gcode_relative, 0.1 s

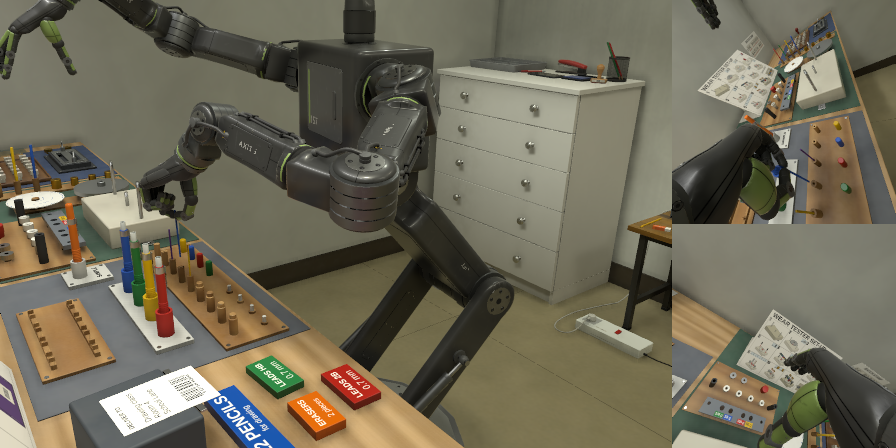R 606 -232 356, 0 0 -100, 100 0 0, 96, tips 15 -12 123, 21 106 124, 4 106 125, -13 107 122, -28 104 102. L 436 81 120, 4 -6 -100, -62 78 -7, 0, tips 17 -36 106, 19 -51 108, 6 -43 71, -10 -40 63, -21 -39 57. Base. Camera 629 1128 505, -41 -84 -36, -90 44 0

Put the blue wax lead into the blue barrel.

T2 G91 G1 X6.9 Y-0.5 Z18.2 A0.0 B0.0 C0.0 S0.1
